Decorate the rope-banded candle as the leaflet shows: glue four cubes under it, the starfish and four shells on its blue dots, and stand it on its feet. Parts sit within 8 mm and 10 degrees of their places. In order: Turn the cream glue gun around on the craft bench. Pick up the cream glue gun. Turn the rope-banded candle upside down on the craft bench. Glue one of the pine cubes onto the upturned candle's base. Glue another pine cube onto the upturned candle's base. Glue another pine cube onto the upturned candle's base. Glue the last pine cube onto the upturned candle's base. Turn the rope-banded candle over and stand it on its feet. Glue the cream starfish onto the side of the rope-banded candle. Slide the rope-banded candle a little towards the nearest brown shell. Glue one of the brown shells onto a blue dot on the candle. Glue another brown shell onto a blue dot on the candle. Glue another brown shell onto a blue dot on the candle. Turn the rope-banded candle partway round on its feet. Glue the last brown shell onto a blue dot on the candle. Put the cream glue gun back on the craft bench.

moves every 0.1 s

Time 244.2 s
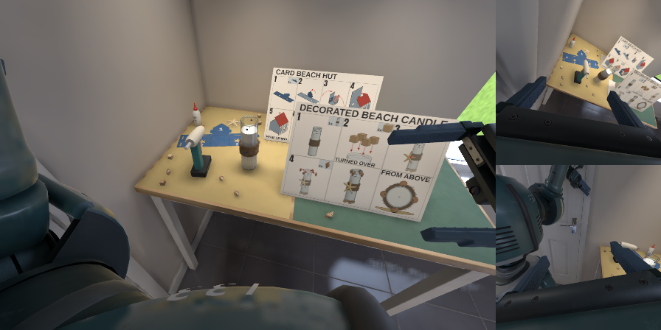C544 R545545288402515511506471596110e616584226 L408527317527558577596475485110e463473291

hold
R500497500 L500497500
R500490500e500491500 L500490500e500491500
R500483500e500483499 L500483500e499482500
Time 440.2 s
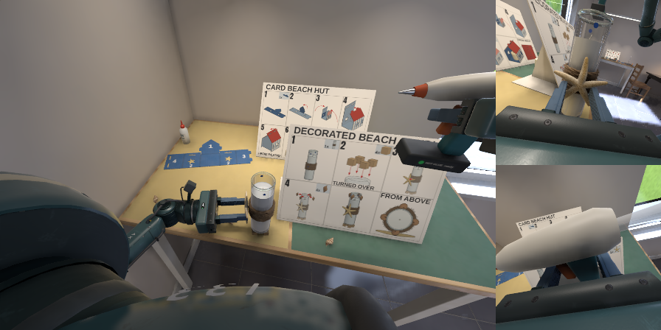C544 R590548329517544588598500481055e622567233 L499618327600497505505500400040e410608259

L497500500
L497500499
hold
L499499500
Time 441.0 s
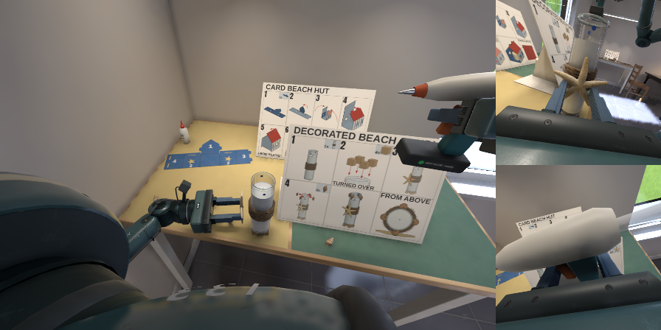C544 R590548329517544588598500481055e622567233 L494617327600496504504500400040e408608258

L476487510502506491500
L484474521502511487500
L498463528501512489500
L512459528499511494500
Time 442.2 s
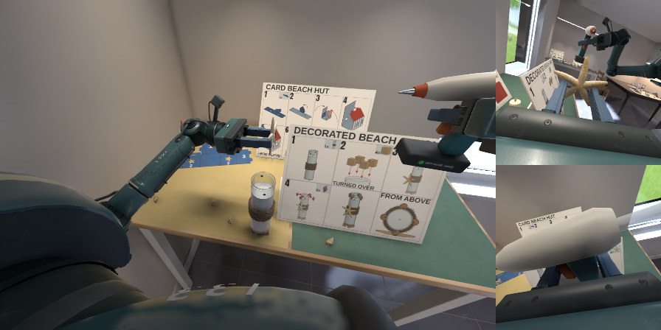C544 R590548329517544588598500481055e622567233 L517570346594489469468492406040e422599303

L535460495498506506500
L536460491498505506500
L536461486499505506500
L536464483500504505500
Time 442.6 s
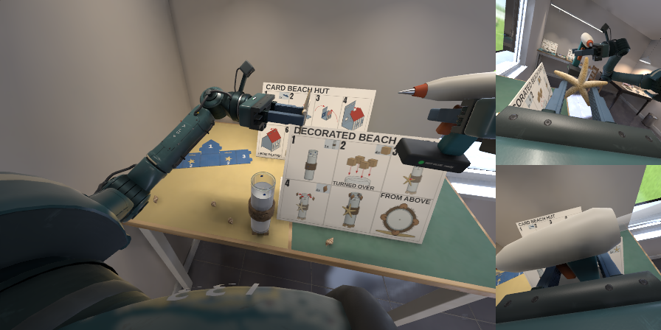C544 R590548329517544588598500481055e622567234 L532554342592496461461486409040e431591315

L538467479503503505500
L539472476505502504500
L540479475509500501500
L539488477511498498500
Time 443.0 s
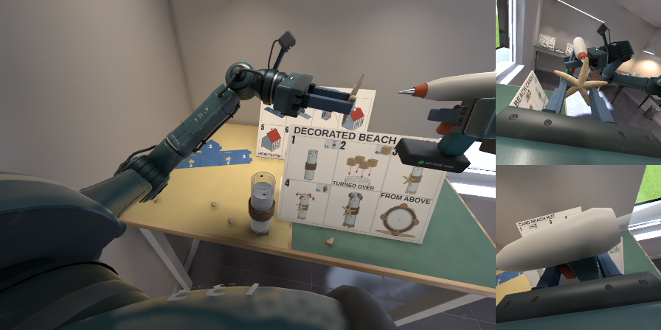C544 R590548329517544588598500481055e622567234 L549543332591503460460494409040e442583323

L533495482509498497500
L525499488
L513500494
hold
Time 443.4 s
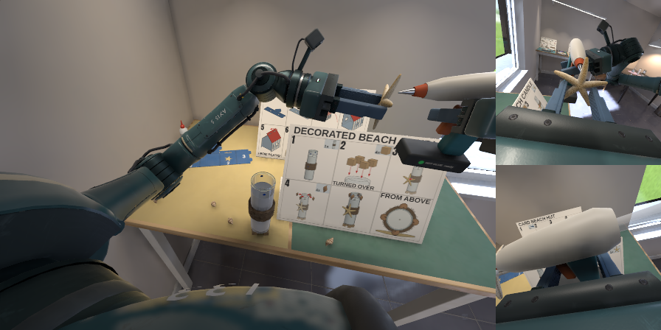C544 R590548329517544588598500481055e622567233 L557542327592504461461500408040e449582324

hold
hold
hold
R500500500500500500506 L500495500
L501490500
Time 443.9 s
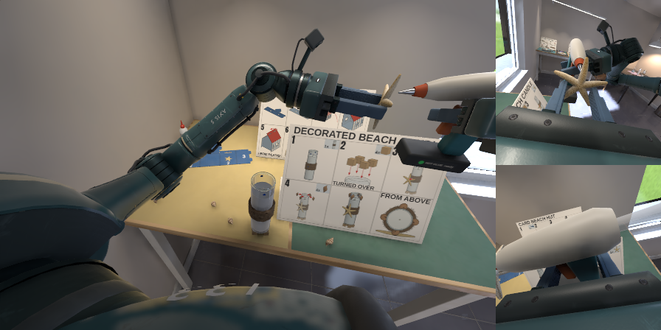C544 R590548329517544588598500481054e622567233 L557542327592503461461500408040e449582324

L503488499
L504490499
L502494499
hold
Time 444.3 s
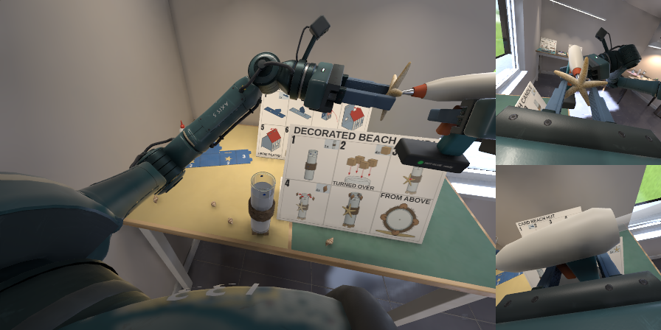C544 R590548329517544588598500481054e622567233 L559538327592504461461500408040e451580325

hold
hold
R500499499500500500490
hold
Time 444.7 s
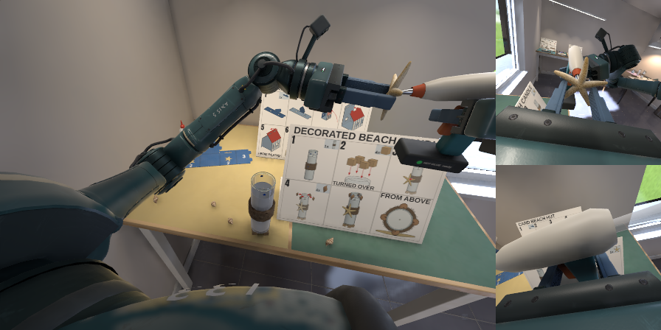C544 R590548329517544588598500481048e622567233 L558538327592503461461500408040e451580325

hold
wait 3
R499499500501500500508
hold
R500499500500500500508
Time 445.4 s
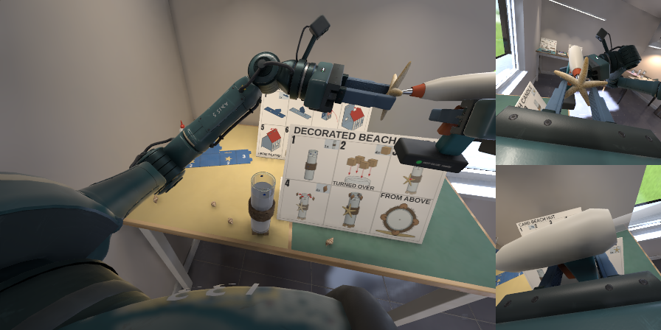C544 R590548329517543589598500481050e622567233 L558538327592503461461500408040e451580325

hold
R500499499500500501508
hold
R499499500500500500508
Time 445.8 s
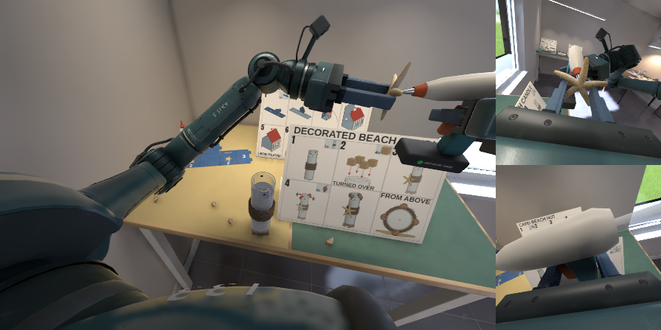C544 R590548329517544588598501481052e622567233 L558538327592503461461500408040e451580325

hold
R500499500500500500508
hold
R500500499500500500508
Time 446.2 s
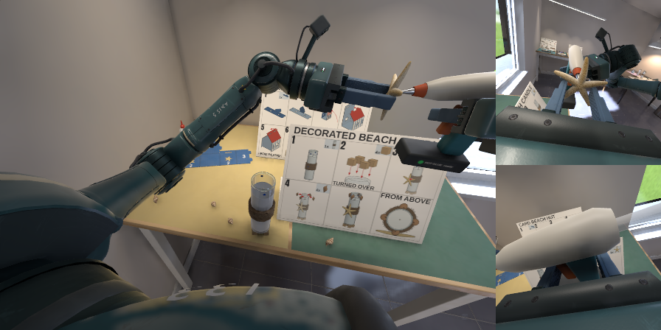C544 R590548329517544588598500481054e622567233 L558538327592503461461500408040e451580325

L498499501
R500499500500500500508 L489499505499500499500
L478499510496500498500
L466504515490499496500
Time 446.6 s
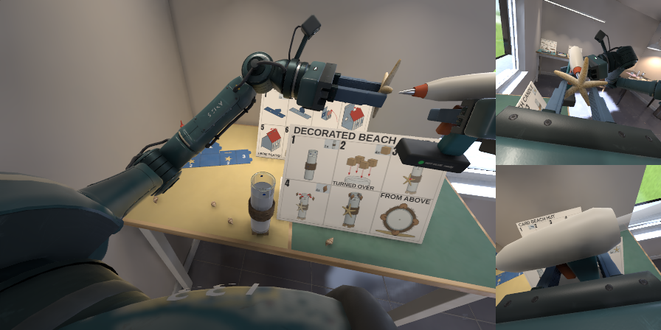C544 R590548329517544588598500481055e622567233 L554538329592501461461498408040e448581325

R499499499 L458510519486498494500
L455519521489499494500
L456526521496500495500e475523479
L458532519503500496500
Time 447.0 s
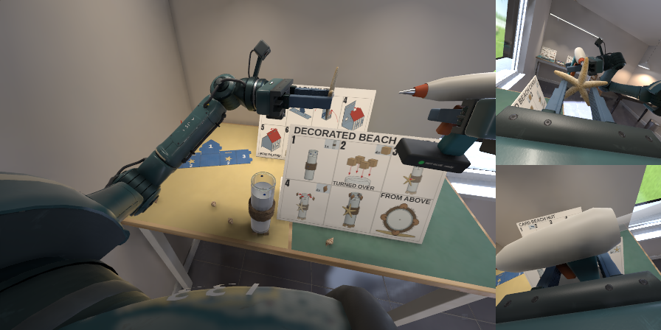C544 R590548329517544588598500481055e622567233 L536545338593489464463488408040e436590317

L459537517507500497500
L460539514510500498500
L461542511512500498500
L462544508513499498500
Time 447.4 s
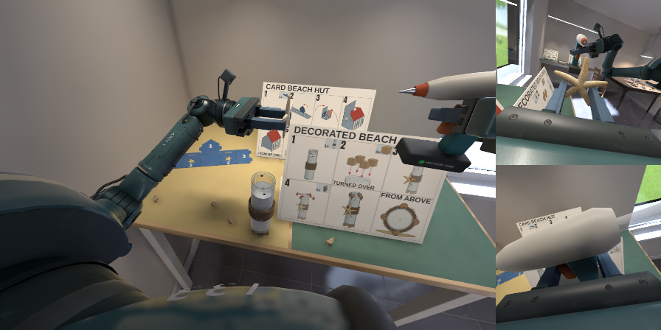C544 R590548329517544588598500481055e622567233 L519561344592490463463502407040e426595309

L463545506513497499500
L465546503512496499500
L466547499510495500500
L468547496507493500500
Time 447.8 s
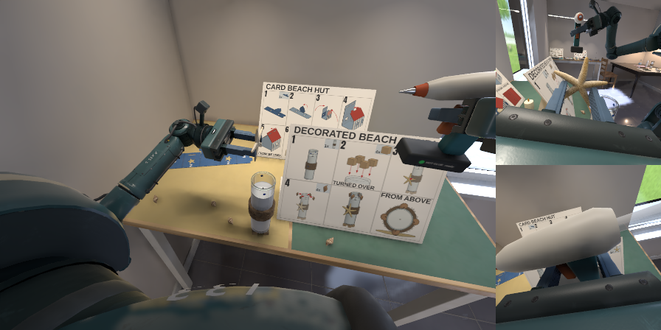C544 R590548329517544588598500481055e622567233 L504580346594495467469518407040e417599299

L470547493504491500500
L471548491499489501500
L472548490496488501500
L474548489492486502500
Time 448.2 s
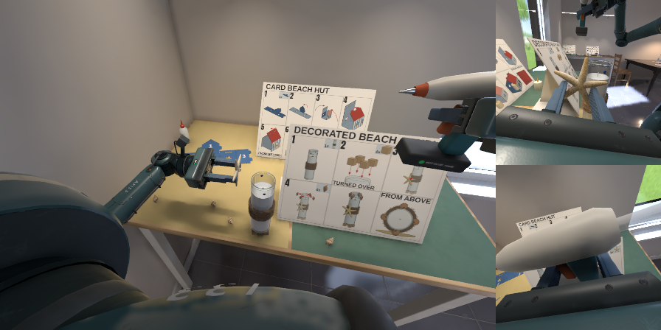C544 R590548329517544588598500481055e622567233 L492600343598496482483518403040e409603283

L476546489489485502500
L480538491488486502500
L485527493489489501500
L492515496
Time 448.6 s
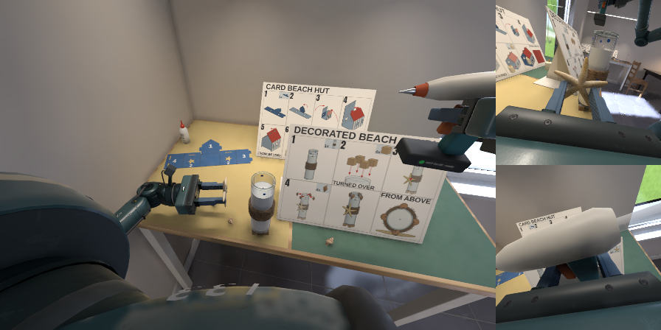C544 R590548329517544588598500481055e622567233 L483616339600497503503502400040e405605267

L498505499498498500500
hold
hold
L508502490
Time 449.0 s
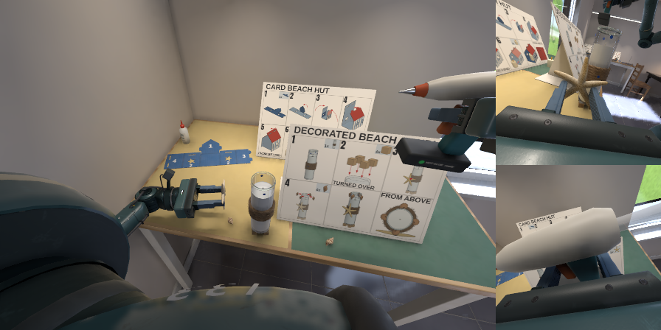C544 R590548329517544588598500481055e622567233 L482618339600497505505501400040e405605266

L515504480
L521505475499500501500
L523504476
L521504479
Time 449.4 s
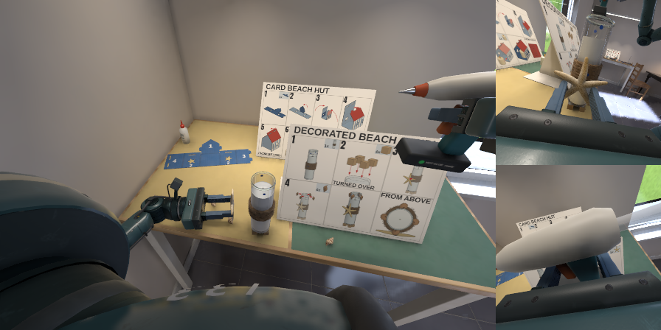C544 R590548329517544588598500481055e622567233 L490619330600498505505500400040e406606259

L518504483
L510502491
L504500497
hold
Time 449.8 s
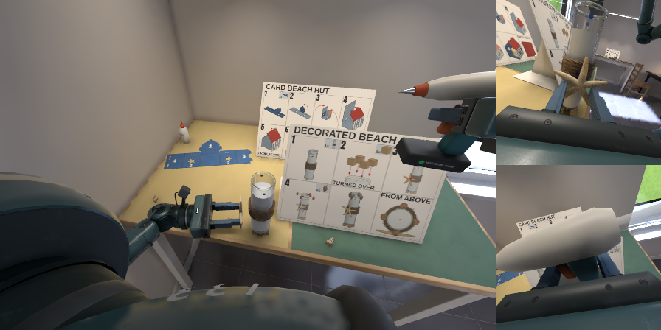C544 R590548329517544588598500481055e622567233 L495620325600498504504500400040e408607256

hold
L501495503
L503491506500500499500
L506492506
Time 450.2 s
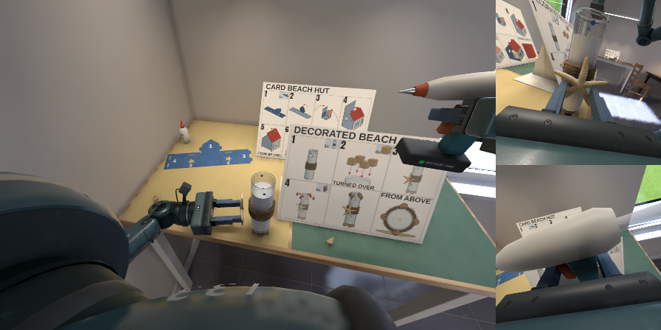C544 R590548329517544588598500481055e622567233 L496618327600497504504500400040e408607258

L508495504
L509498502
L508499500
L507500500
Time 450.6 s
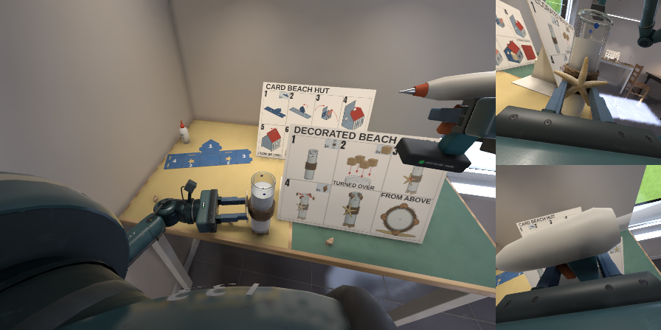C544 R590548329517544588598500481055e622567233 L500617328600497504504500400040e409608260

L506500500
hold
hold
hold
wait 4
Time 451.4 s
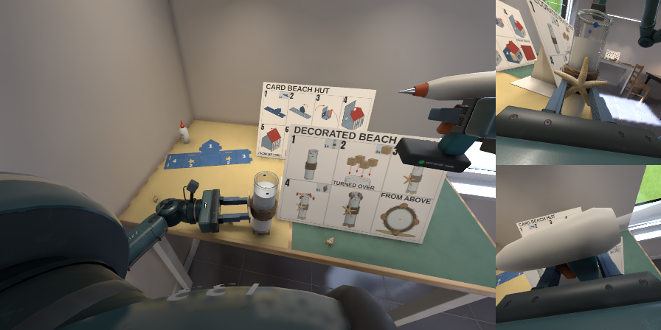C544 R590548329517544588598500481055e622567233 L501617328600497505505500400040e410609260

hold
hold
hold
hold
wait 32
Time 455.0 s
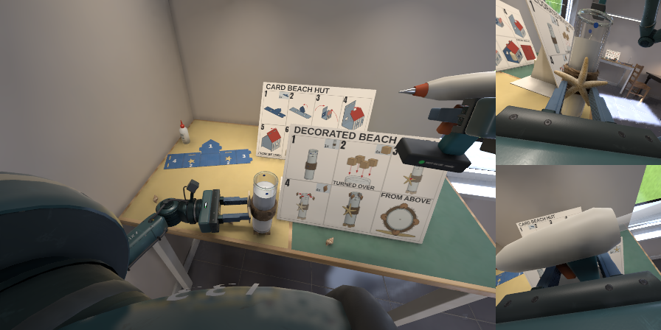C544 R590548329517544588598500481055e622567233 L501617328600497504504500400040e410608260

hold
hold
hold
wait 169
L500500500500500500516
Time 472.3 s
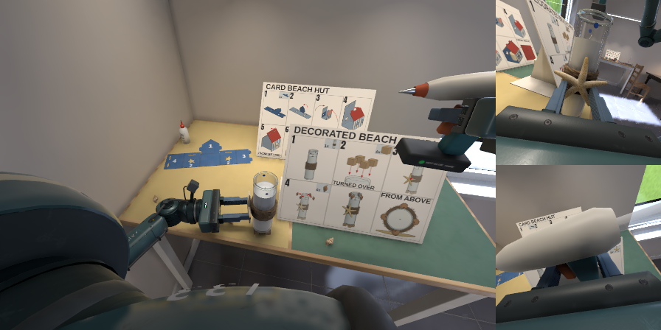C544 R590548329517544588598500481055e622567233 L501617328600497504504500400040e410608260

hold
hold
hold
hold
hold
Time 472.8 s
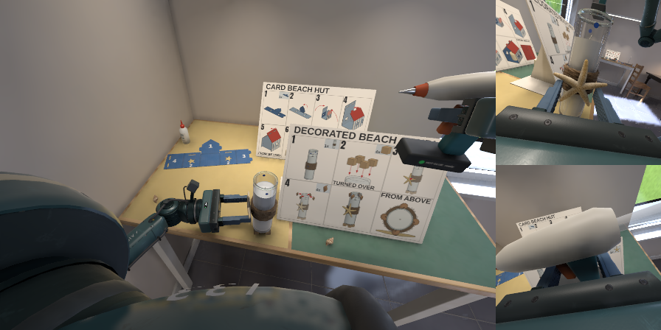C544 R590548329517544588598500481055e622567233 L501617328600497504504500400056e410609260

L500500500500500500479
hold
hold
hold
